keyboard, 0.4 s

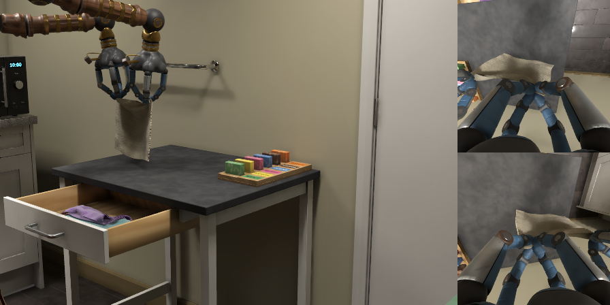R -300 250 2195, -13 98 17, -7 -18 98, 4, tips 0 -14 176, 8 -2 173, -1 10 173, -14 4 176. L -418 250 2310, 18 98 -11, -98 17 -9, 6, tips 0 16 176, 9 1 173, -1 -10 172, -13 -3 175. Base. Camera 1327, 0 20 98, 100 0 0

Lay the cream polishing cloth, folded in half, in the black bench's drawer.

R> a7 r1 s62 x4 thumb 0 8 -6 index -12 1 -10 middle 0 -12 -9 ring 12 0 -10 L> a10 r1 s62 x6 thumb 0 -2 0 index -2 0 0 middle 0 1 0
